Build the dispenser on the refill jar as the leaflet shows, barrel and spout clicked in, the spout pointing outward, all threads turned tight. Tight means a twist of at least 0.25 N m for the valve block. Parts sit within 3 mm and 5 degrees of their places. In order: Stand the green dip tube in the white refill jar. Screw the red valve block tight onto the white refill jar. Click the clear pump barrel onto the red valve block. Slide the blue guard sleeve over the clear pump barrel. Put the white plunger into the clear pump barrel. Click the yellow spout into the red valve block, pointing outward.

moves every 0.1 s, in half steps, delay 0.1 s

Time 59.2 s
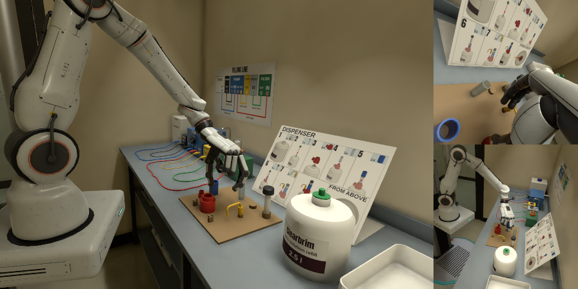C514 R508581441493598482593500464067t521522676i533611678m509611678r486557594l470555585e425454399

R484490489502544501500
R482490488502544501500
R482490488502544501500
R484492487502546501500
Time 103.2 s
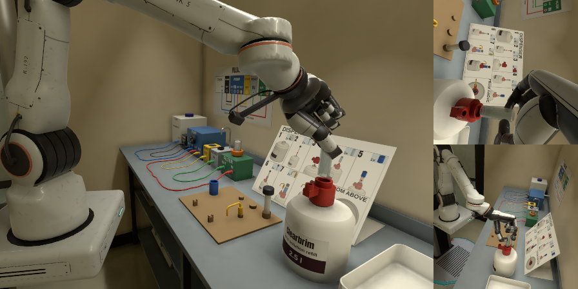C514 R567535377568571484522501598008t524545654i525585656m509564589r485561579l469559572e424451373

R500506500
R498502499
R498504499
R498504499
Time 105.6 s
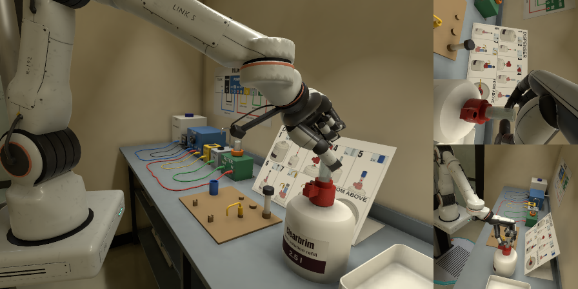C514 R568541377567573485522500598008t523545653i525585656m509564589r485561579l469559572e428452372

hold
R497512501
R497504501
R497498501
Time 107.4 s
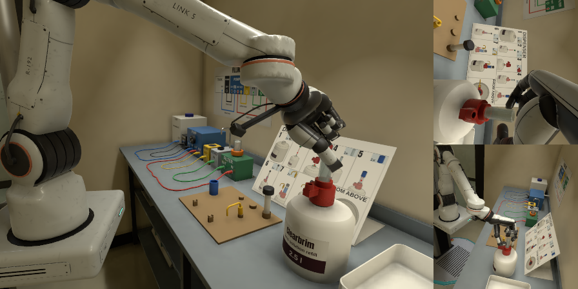C514 R568541377567573485522500598023t524534656i524596656m509562595r486558583l469557576e427452372

Rr500500503
Rt500501500m500500503r500500503l500500502
Rm500500502r500500503l500500503
Rr500500503
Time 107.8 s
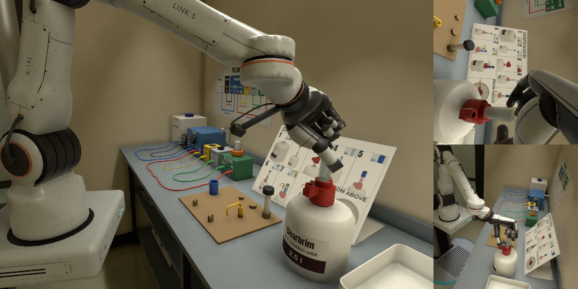C514 R568541377567573485522500598025t524534655i524599656m509562604r486557589l470556580e427452372

Rr500500503l501500502
Rl501500502
hold
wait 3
R496486500
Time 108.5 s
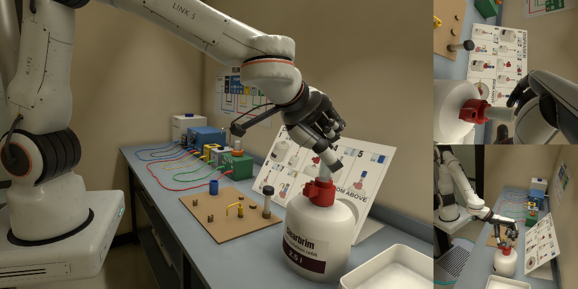C514 R568541377567573485522500598025t524534655i524599656m509562605r486557593l470555585e427452372

R491472500
R488464500
R485464506500498500500t499497500i499503500
R476466519498492499500
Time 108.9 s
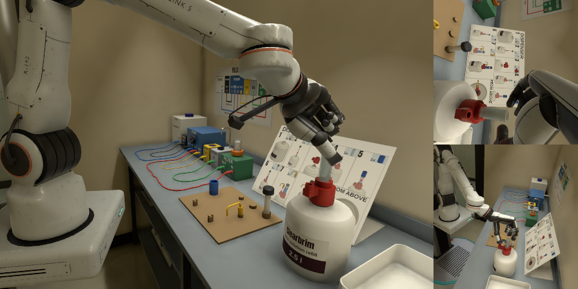C514 R566536377567573485522500598025t524534655i524599656m509562605r486557593l470555585e425451373

R463470534496486500500t500498500
R448486556496476500500
R440506570496468500500
R439526576495466502500
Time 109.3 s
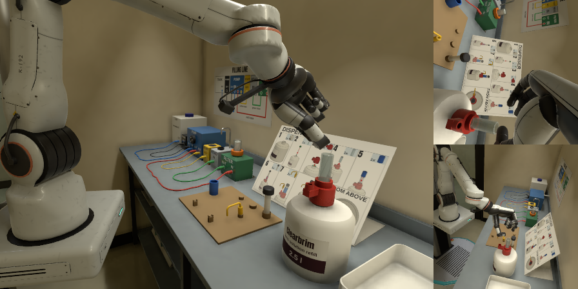C514 R559530385569572491511502599029t523532655i523602656m509562605r486557593l470555585e418450374

R444534576496466503500
R445542577498466503500
R447546574500466504500
R448548572500466504500
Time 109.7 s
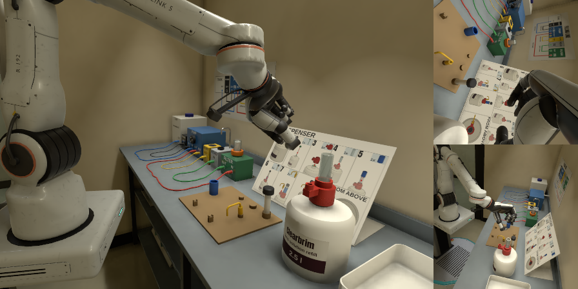C514 R547537402569572505487506599029t523532655i523602656m509562605r486557593l470555585e414449376

R448550572500466504500
R449550570502468505500
R447554571502468505500
R448552569502468505500
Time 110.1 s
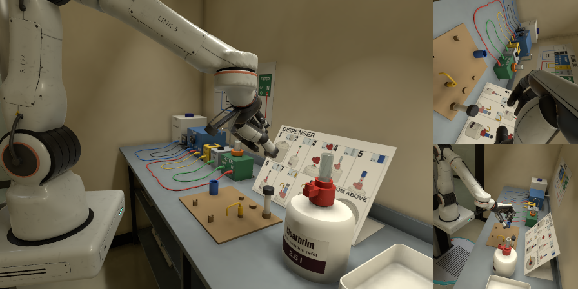C514 R536548419564574520463507593029t523532655i523602656m509562605r486557593l470555585e417450377

R449552567502470505500
R447552567503470506500
R444552567504468505500
R444550567503468504500
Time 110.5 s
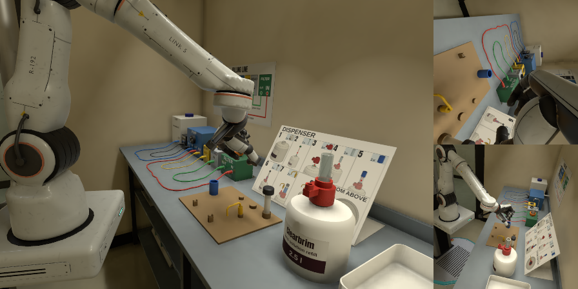C514 R524559434556576534444505582029t523532655i523602656m509562605r486557593l470555585e423451379

R442552566503468504500
R441552565504468505500
R443550562505470503500
R444554563505470503500
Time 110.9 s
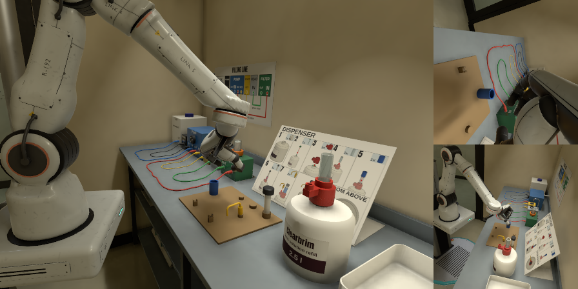C514 R511571450545576546426503567029t523532655i523602656m509562605r486557593l470555585e431453383

R450554557505474503500
R467550543503482502500
R482542529502488501500
R492524514
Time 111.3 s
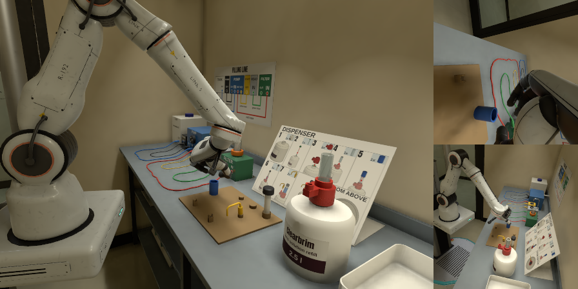C514 R501582462535576555415501553029t523532655i523602656m509562605r486557593l470555585e440457389

hold
hold
hold
hold
hold
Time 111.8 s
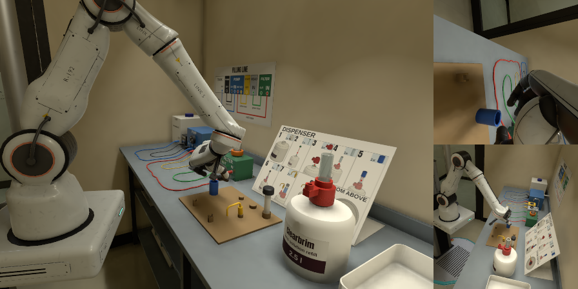C514 R500585464533576556414500551029t523532655i523602656m509562605r486557593l470555585e443458390

hold
R499498497
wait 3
R502504501
R504510505
R505514507
R503514506
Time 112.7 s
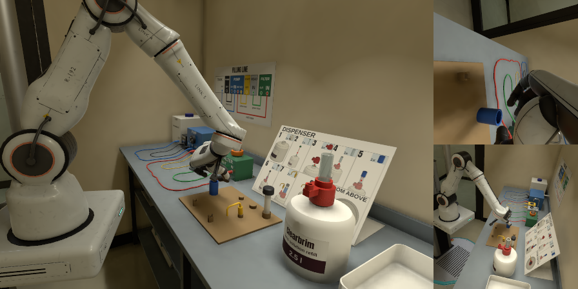C514 R501587465533576556414500551029t523532655i523602656m509562605r486557593l470555585e444459391

R503518506
R503520506
R505522507
R503522506
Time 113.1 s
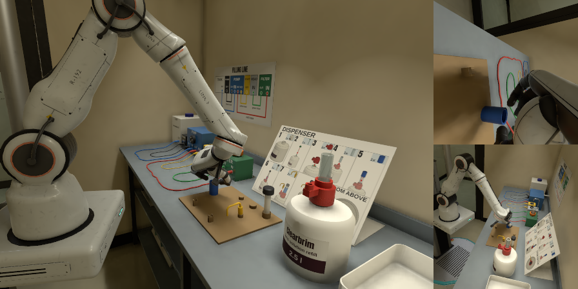C514 R502591467533576556414500551029t523532655i523602656m509562605r486557593l470555585e447461393

R501514503
hold
hold
Rt500506500i500497500
